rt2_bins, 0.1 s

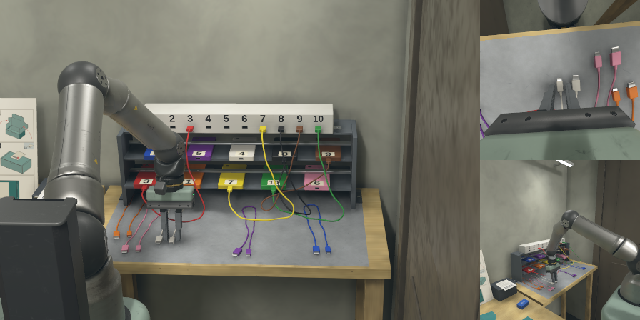R 582 -59 16, -18 0 -98, -1 100 0, 20. Camera -1126 -412 978, 91 9 -40, 9 -100 -3

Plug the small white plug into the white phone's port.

0 128 128 128 128 128 128 255
